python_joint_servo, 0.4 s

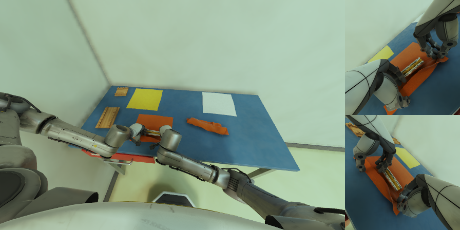R joints 23 8 -66 111 -7 -89 54, 461 93 159, 2 0 -100, 94 34 2, 0, tips 18 44 133, 25 60 135, 6 60 134, -11 56 132. L joints 57 69 -113 131 -5 -58 109, 458 236 157, 0 0 -100, -99 17 0, 37, tips 14 -24 134, 25 -78 135, 6 -78 135, -12 -78 131. Torso joints 850. Base. Head 6 50. Camera 131 11 796, 64 7 -77, 11 -99 0
right.servo_j([0.404, 0.140, -1.148, 1.939, -0.127, -1.551, 0.949])
right.gripper.move(0.000)
right.move_thumb(0.018, 0.044, 0.133)
right.move_index(0.025, 0.060, 0.135)
right.move_middle(0.006, 0.060, 0.134)
right.move_ring(-0.011, 0.056, 0.132)
left.servo_j([1.000, 1.205, -1.972, 2.291, -0.096, -1.019, 1.906])
left.gripper.move(0.037)
left.move_thumb(0.014, -0.024, 0.134)
left.move_index(0.025, -0.078, 0.135)
left.move_middle(0.006, -0.078, 0.135)
left.move_ring(-0.012, -0.078, 0.131)
torso.move(0.850)
base.move(0.000, 0.000, 0.000)
head.move(0.106, 0.874)

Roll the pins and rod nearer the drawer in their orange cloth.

right.move_thumb(0.019, 0.055, 0.129)
right.move_index(0.024, 0.053, 0.133)
right.move_middle(0.006, 0.058, 0.134)
left.servo_j([1.002, 1.193, -1.988, 2.273, -0.112, -1.012, 1.926])
head.move(0.107, 0.874)
